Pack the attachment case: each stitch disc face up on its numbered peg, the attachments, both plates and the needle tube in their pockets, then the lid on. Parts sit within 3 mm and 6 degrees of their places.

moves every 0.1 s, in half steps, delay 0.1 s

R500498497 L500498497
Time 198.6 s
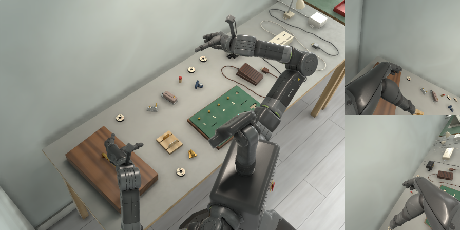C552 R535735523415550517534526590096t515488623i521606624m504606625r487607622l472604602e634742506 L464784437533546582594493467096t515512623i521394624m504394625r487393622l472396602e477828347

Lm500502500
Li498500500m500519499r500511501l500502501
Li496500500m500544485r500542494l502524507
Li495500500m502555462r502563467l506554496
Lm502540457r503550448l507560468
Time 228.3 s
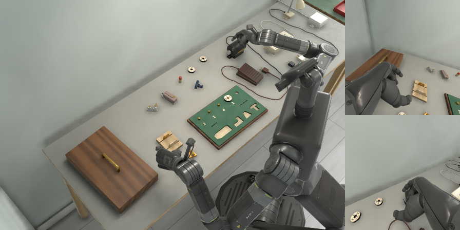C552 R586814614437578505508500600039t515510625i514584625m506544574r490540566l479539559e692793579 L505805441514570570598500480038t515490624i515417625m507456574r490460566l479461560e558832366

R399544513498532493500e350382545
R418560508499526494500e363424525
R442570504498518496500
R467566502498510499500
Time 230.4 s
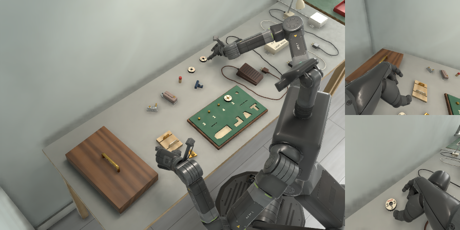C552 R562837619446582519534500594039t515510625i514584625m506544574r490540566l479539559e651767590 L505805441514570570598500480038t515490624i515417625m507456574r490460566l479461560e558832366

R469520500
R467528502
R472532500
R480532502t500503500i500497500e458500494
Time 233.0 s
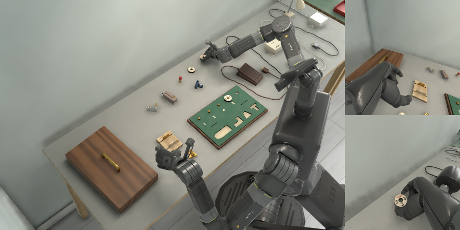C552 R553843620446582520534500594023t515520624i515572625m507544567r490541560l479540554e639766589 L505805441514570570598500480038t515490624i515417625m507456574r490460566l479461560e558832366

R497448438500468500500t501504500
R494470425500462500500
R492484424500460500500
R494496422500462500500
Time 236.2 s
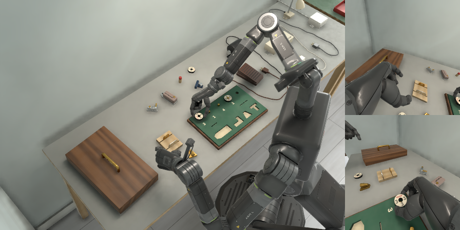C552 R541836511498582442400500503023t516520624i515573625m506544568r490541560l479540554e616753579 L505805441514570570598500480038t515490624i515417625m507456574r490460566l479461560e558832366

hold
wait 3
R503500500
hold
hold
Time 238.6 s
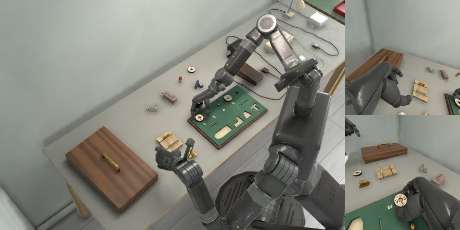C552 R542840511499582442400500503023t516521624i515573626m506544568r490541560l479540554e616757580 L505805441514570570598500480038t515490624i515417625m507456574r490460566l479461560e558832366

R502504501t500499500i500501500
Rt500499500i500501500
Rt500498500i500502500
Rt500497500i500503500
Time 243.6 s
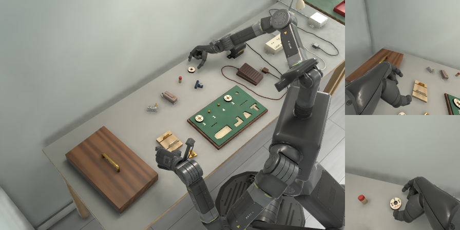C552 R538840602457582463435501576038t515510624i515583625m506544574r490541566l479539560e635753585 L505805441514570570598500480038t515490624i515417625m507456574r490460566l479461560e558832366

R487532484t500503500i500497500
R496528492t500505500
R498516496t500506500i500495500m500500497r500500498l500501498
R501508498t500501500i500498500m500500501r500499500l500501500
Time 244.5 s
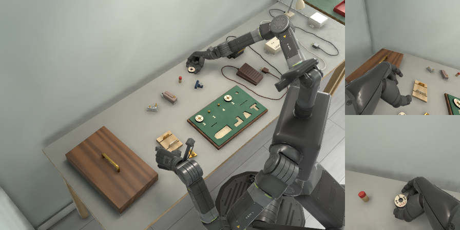C552 R535847599455582463436499577032t516514624i515579625m506544574r490540566l479539559e636765588 L505805441514570570598500480038t515490624i515417625m507456574r490460566l479461560e558832366

Rt499506499i500495499m500500499r500500499l500500499
Rt499505499i500495499m500500497r500500497l500500497
hold
Rm500500497r500500497
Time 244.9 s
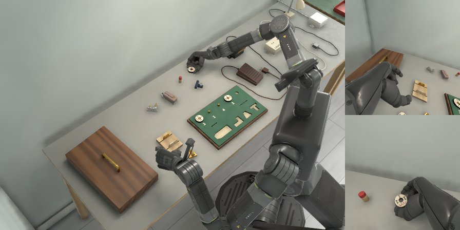C552 R535847599455582463436499577024t517520624i515573625m506544572r490540564l478539558e636765588 L505805441514570570598500480038t515490624i515417625m507456574r490460566l479461560e558832366

Rm500500497r500500497l501501498
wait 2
R501488498t499504500i500496500m500500498r500501499l500500499
R503470497
R502446488500496500500
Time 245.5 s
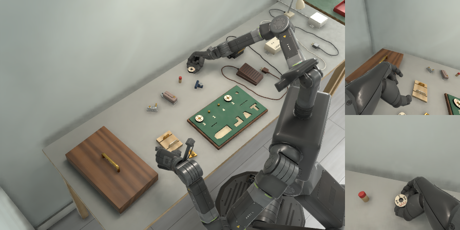C552 R535847599455582463436499577024t516520624i515573625m507544569r490540561l479540555e636764588 L505805441514570570598500480038t515490624i515417625m507456574r490460566l479461560e558832366

R507434475500492500500t500504500
R512434450500484500500m500500501
R520448426500478500500i500496499
R525466407501470498500
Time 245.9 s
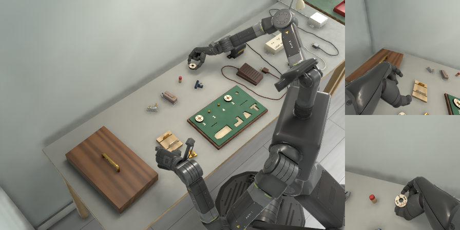C552 R536835594457582461432499573023t515520624i515573625m507544567r490541560l478540554e636752585 L505805441514570570598500480038t515490624i515417625m507456574r490460566l479461560e558832366

R528482399500468500500
R526492395500466500500
R526496395500466500500
R525498394500466500500
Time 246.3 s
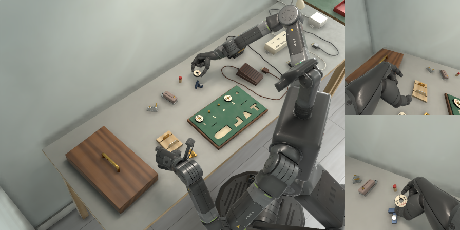C552 R541831574466582453418499557023t515520625i515572625m507544568r490541560l478540554e640746583 L505805441514570570598500480038t515490624i515417625m507456574r490460566l479461560e558832366

R525498397498468499500
R526498395498466499500
R526498392499466502500
R526498395499466502500
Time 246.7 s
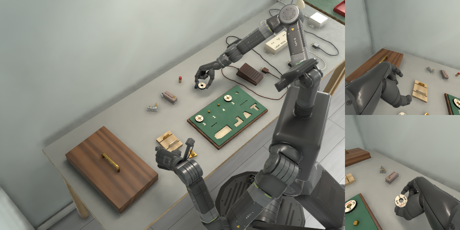C552 R546831555477582447408500539023t515520625i515572625m507544568r490541560l478540554e640744582 L505805441514570570598500480038t515490624i515417625m507456574r490460566l479461560e558832366

R527500398500468500500
R522500407500470500500
R520504418500474500500
R516512436499480502500
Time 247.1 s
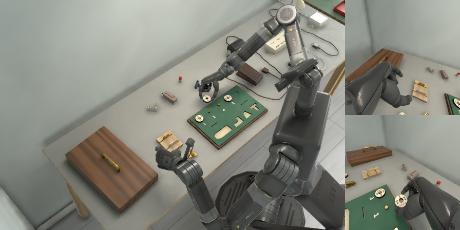C552 R551831532491582443401499515023t515520625i515572625m507544568r490541560l478540554e636745582 L505805441514570570598500480038t515490624i515417625m507456574r490460566l479461560e558832366

R513522456497486500500
R508524478
R504520493500498500500
R502510501t501505499
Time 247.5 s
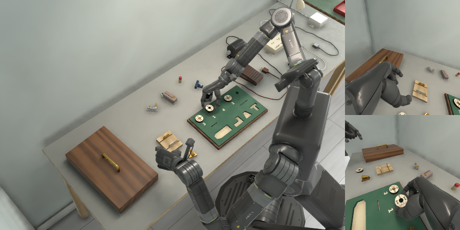C552 R554834522497581442400499504023t515520625i515572625m507544568r490541560l478540554e632750583 L505805441514570570598500480038t515490624i515417625m507456574r490460566l479461560e558832366

hold
hold
hold
hold
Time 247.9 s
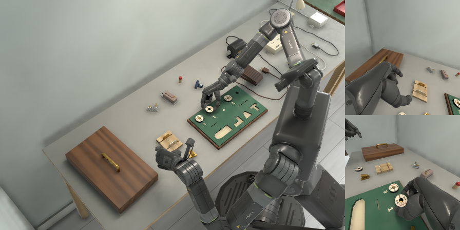C552 R554837522497582442400499504023t516521624i515573625m507544568r490541560l478540554e632752584 L505805441514570570598500480038t515490624i515417625m507456574r490460566l479461560e558832366

R503502500498498499500
R504504498496498499500
R504504498
R503504500
R502504501
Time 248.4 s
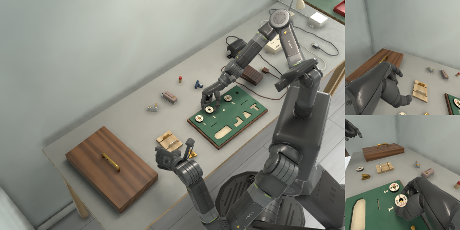C552 R554838521498580441400500503023t516521624i515573625m507544568r490541560l478540554e631753584 L505805441514570570598500480038t515490624i515417625m507456574r490460566l479461560e558832366

R503504500
R501504498
R501504498
hold
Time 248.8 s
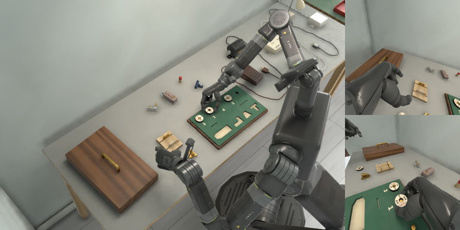C552 R554839522498580441400500503023t516521624i515573625m507544568r490541560l478540554e631754584 L505805441514570570598500480038t515490624i515417625m507456574r490460566l479461560e558832366

hold
R503498500
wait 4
R503498500
hold
hold
R502502501
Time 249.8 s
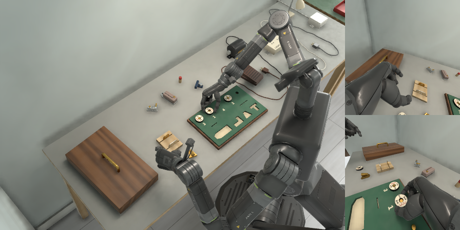C552 R554839521498580441400500503023t516521624i515573625m507544568r490541560l478540554e631755585 L505805441514570570598500480038t515490624i515417625m507456574r490460566l479461560e558832366

R502506501t500503500i500497500
R503506500t500501500i500499500
R503502500t500499500i500501500
Rt500499500i500501500
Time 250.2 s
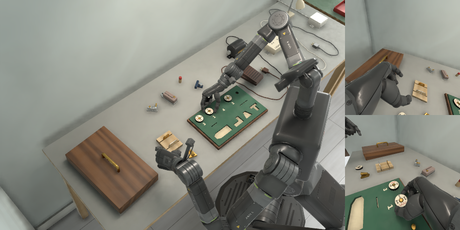C552 R554841522498581441400500503023t516520624i514573625m507544568r490541560l478540554e631756585 L505805441514570570598500480038t515490624i515417625m507456574r490460566l479461560e558832366

Rt500498500i500502500
Rt500497500i500502500
Rt500495500i500505500m500500501r500500501l500500501
Rm500500503r500500502l500499502
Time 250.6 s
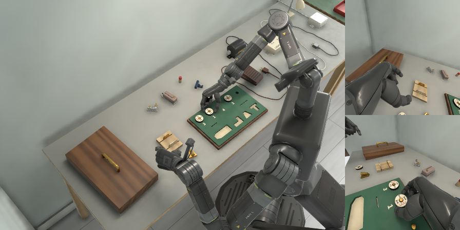C552 R554841522498580441400500503026t516518624i514576625m507544568r490541560l478540554e631756585 L505805441514570570598500480038t515490624i515417625m507456574r490460566l479461560e558832366

Rm500500504l500499504
Rt499498500m500500504r500500502l501499503
R503490500m500500503r500500502 L509494495497500500500
R503474500r500500502l501500502 L520490488493498502500
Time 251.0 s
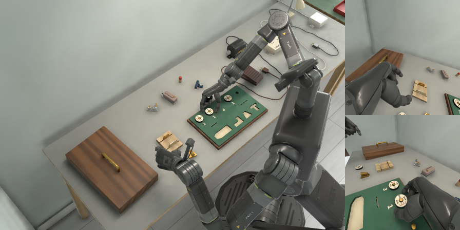C552 R554841522498580441400500503032t516514624i514579625m507544572r490541562l478539558e631756585 L505805441514570570598500480038t515490624i515417625m507456574r490460566l479461560e558832366

R502452501r500500502 L536492475487498503500
R502430504r500500502l500500501 L550508464479496504500
R505408512500502500500 L552538462479496504500
R508396525498506499500r500499501 L540576470483498502500
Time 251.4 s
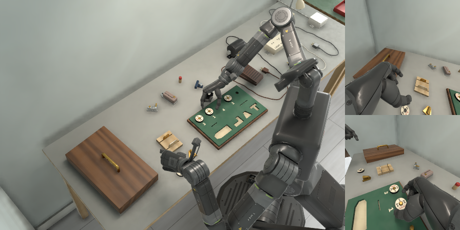C552 R554832522498580441400500503033t515513624i514580625m506544574r490541565l479539560e632746581 L511805436512576564598500482038t515490624i515417625m507456574r490460566l479461560e560830361

R511396543497510500500e544386427 L525598482490500500500
R516404562497514500500e561416441 L515600491494500501500
R521420582496518499500e573450464 L508590496
R524436597494520501500e575476484 L506576499
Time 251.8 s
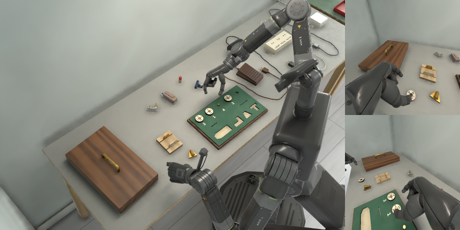C552 R556812530493580440400499510033t515513624i514580625m506544574r490540566l479539560e641724568 L516823431510581557598500483038t515490624i515417625m507456574r490460566l479461560e576839358

R528456608493522499500e574502504 L503556500
R528472614493524499500e566512510 L502536501
R529488617494526501500 L502520501
R527496618494526501500
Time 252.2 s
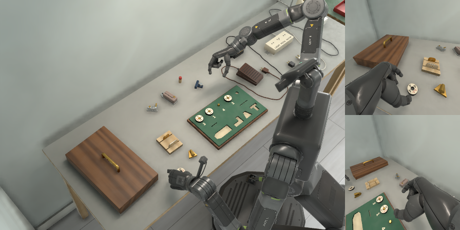C552 R561802548485577438403499523033t515513624i514580625m506544574r490540566l479539560e656722567 L517835431510582557598500483038t515490624i515417625m507456574r490460566l479461560e586844360

R529498617494526501500
R528500614494526501500
R527500610495524503500
R524502603495522503500
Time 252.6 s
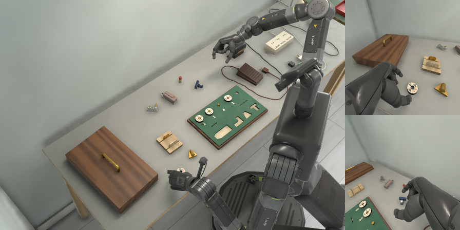C552 R567801575471574439410500543033t515513624i514580625m506544574r490540566l479539560e663725569 L517837431510582557598500483038t515490624i515417625m507456574r490460566l479461560e587844360

R522504590496520502500
R517508571497516500500 L498500499
R512514549499512502500 L498500499
R506518528
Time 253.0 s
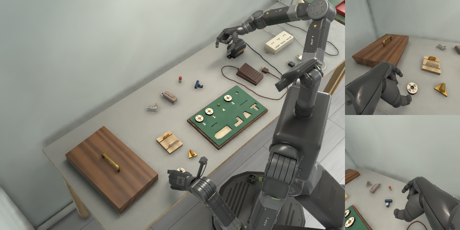C552 R572802593462571441416500555033t515513624i514580625m506544574r490540566l479539560e666729572 L517837431510582557598500483038t515490624i515417625m507456574r490460566l479461560e587844360

R501514511500504500500
R500506503
hold
hold
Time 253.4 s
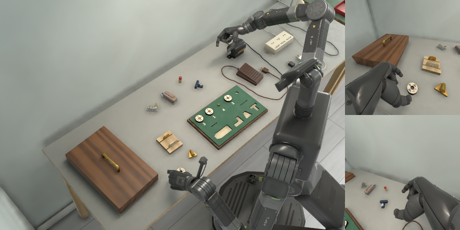C552 R573805597459571442418500558033t515513624i514580625m506544574r490540566l479539560e666732574 L517837431510582557598500483038t515490624i515417625m507456574r490460566l479461560e587844360

hold
hold
hold
R497498497
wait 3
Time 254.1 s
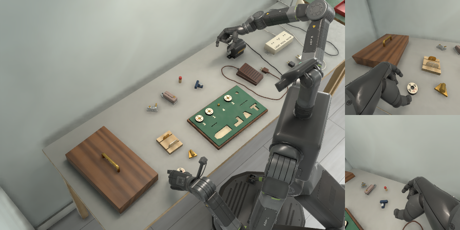C552 R572805597459571442418500558033t515513624i514580625m506544574r490540566l479539560e666732574 L517837431510582557598500483038t515490624i515417625m507456574r490460566l479461560e587844360

L501506508
L505512519
L507522526498500499500
L507528529
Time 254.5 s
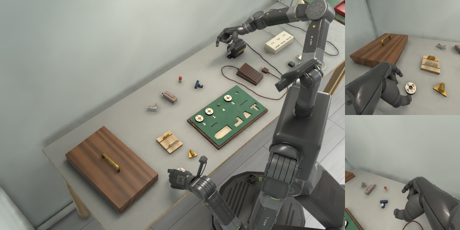C552 R572805597459571442419500558033t515513624i514580625m506544574r490540566l479539560e666732574 L518839434510582557598500483038t515490624i515417625m507456574r490460566l479461560e587845361

L505534525500498500500
L505534517t500497500i500503500
L501528508t501494500i501505500m500500499r500500499l500500499
L500520503t500497500i500502500m499500500r499500500
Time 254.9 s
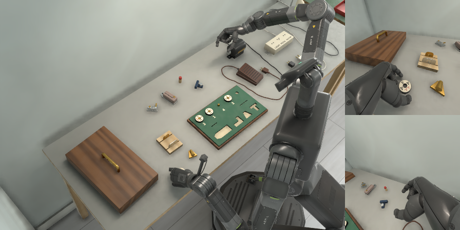C552 R572805597459571442419500558033t515513624i514580625m506544574r490540566l479539560e666732574 L519845438510582557599500483037t515489624i515418625m507456574r490460566l479461560e590848364

Lt500496500i500504500m500500499r500500499
R498498499 Lt500501500i500499500m500500501r500500501
Lt499502500
Lt499496500i500505500
Lt499490500i500511500
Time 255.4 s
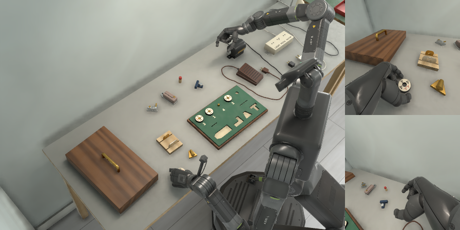C552 R572805597459571442419500558033t515513624i514580625m506544574r490540566l479539560e666732574 L519847439510582557599500483032t516485624i515421625m506456575r490460566l478461559e591848364

Lt499497500i500503500m500500499r500500499
Lt499494499i500504499m500500497r500500497l501500498
Li500503499
Lt499495500i500505500m500500497r500500497l501500497
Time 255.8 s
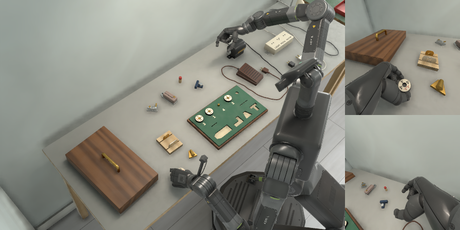C552 R572805597459571442419500558033t515513624i514580625m506544574r490540566l479539560e666732574 L519847439510582557599500483024t516480624i515427625m506456573r490460565l479461558e591848364

Li500504500m500500497r500500497
Lm500500497l500499498
Lt499495499i500505499m500500497r500499498
hold
hold
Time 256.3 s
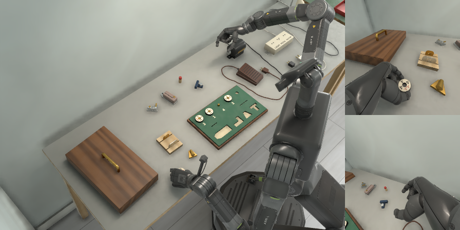C552 R572805597459571442419500558033t515513624i514580625m506544574r490540566l479539560e666732574 L519847439510582557599500483023t516480625i515427625m506456568r490460561l479460555e591848364

L498486499
L500468500
L499440504500502500500i501504500r500499499l500500499
L499424514500506500500e430482507
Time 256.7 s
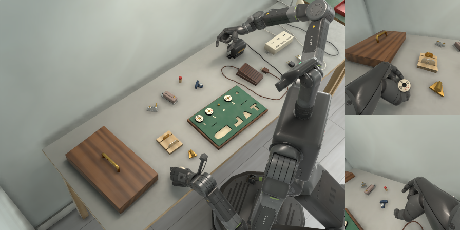C552 R572805597459571442419500558033t515513624i514580625m506544574r490540566l479539560e666732574 L519843439510582557599500483023t515480624i515427625m506456568r490459561l479460555e589848364

L496412536500516500500e402474518
L496412559500524500500l500500501e385466533
L496428577500532500500e388466548
L499446590500538500500e401470561
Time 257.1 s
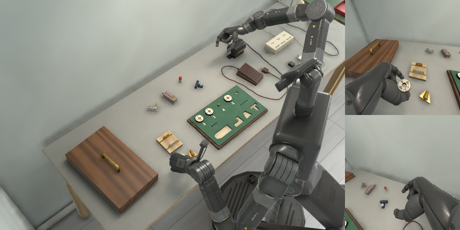C552 R572805597459571443419500558033t515513624i514580625m506544574r490540566l479539560e666732574 L519826448516582555596500472023t515479624i515427625m506456568r490458560l478460555e571843368

L502466595500542500500e420478569
L506478593500542500500t501495499i500505499
L512490593501540498500l501500499
L516494591503540500500
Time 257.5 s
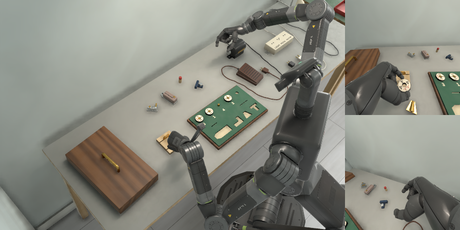C552 R572805597459571442419500558033t515513624i514580625m506544574r490540566l479539560e666732574 L520820464530582548586499448023t515479624i515427625m506456568r490458560l478460555e554838381

L522498590503540500500
L524498587502540501500
L528498585502540501500
L532498581503540500500
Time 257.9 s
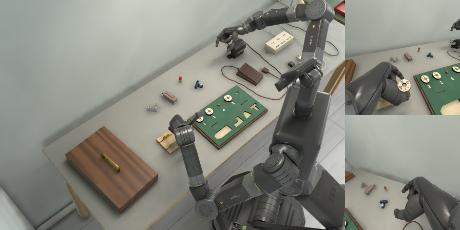C552 R572805597459571442419500558033t515513624i514580625m506544574r490540566l479539560e666732574 L525820485544582536565499424023t516479624i515427625m506456568r490458560l479460554e546835396

L536498579501540498500
L542498578500540500500
L546498576502540501500
L550498575502540501500
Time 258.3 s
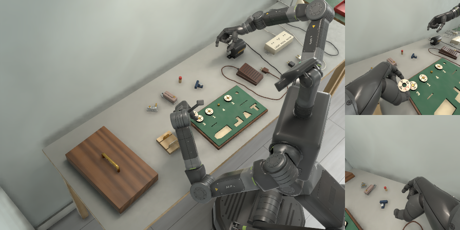C552 R572805597459571442419500558033t515513624i514580625m506544574r490540566l479539560e666732574 L533820501553582522540499409023t516479624i515427625m506456568r490458560l479460554e542831411

L551498573500540500500e483464559
L557496572501540498500e478452552
L559498567501538498500e489458558
L565500566503538500500
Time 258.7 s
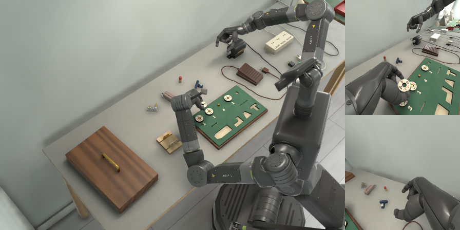C552 R572805597459571442419500558033t515513624i514580625m506544574r490540566l479539560e666732574 L545820516557582506512499401023t516479624i515427625m506456568r490458560l479460554e539824425

L569506567502538501500
L572516564500540500500e518474576
L568534553500536500500e510470554
L557550541502528501500e502472533
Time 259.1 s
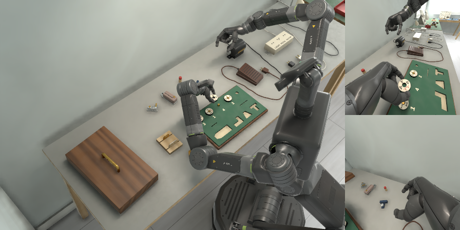C552 R572805598459571442419500558033t515513624i514580625m506544574r490540566l479539560e666732574 L559823529557581490484499401023t516479624i515427625m506456568r490458560l479460554e542818440

L538558526502516501500e499484514
L520556511501508498500e497496503
L506544502e498500496
L501526498e498500496
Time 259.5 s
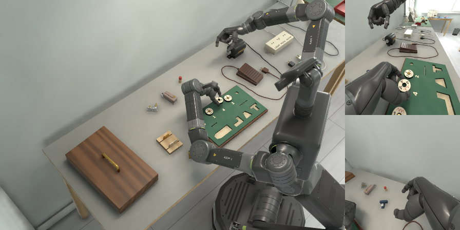C552 R572805597459571442419500558033t515513624i514580625m506544574r490540566l479539560e666732574 L566833533556581483473499404023t516479624i515427625m506456568r490458560l479460554e542815444

L501512498t501496500
hold
hold
hold
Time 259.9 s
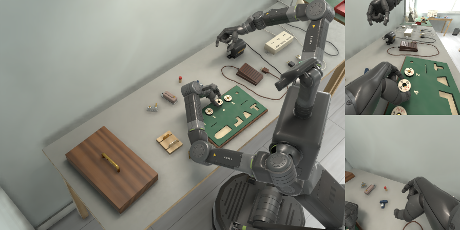C552 R572805597459571442419500558033t515513624i514580625m506544574r490540566l479539560e666732574 L566837534556581484473499404023t516480624i515427625m506456568r490458560l479460554e541815444

hold
hold
hold
L501498496
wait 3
L502500494499502502500
L504502493e493490496
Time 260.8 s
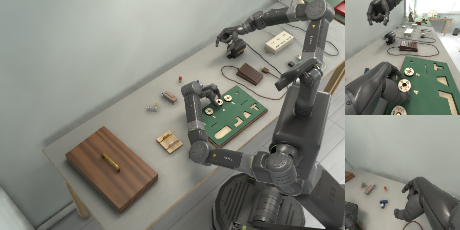C552 R572805597459571442419500558033t515513624i514580625m506544574r490540566l479539560e666732574 L566837533556581484473499404023t516480625i515427625m506456568r490458560l479460554e541815443

L504502493e491486495
L501502496e493488496
L501504496
L500506497
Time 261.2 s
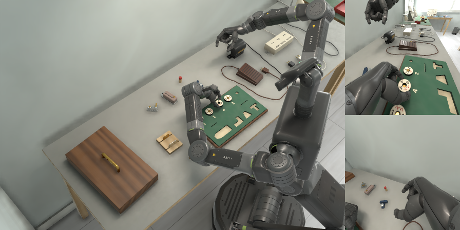C552 R572805597459571442419500558033t515513624i514580625m506544574r490540566l479539560e666731574 L566838533555582483472499404023t516480625i515427625m506456568r490458560l479460554e540813442

L501504498
L501504498
hold
hold
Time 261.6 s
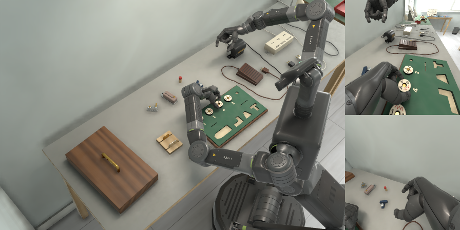C552 R572805597459571442419500558033t515513624i514580625m506544574r490540566l479539560e666732574 L566840533555582483472499404023t516480625i515427625m506456568r490458560l479460554e540814442

hold
L500502497
L500506497t500496500i500503500
Lt500499500i500501500
L503502497t500501500i500499500
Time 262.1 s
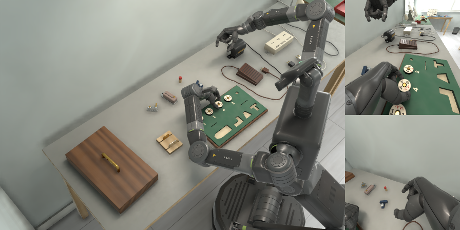C552 R572805597459571442419500558033t515513624i514580625m506544574r490540566l479539560e666732574 L566841533555582483473499404023t516480625i515427625m506456568r490458560l479460554e540814442

Lt500502500
Lt500502500i500498500
Lt500503500i500498500
Lt500505500i500495500m500500501r500500501l500500501
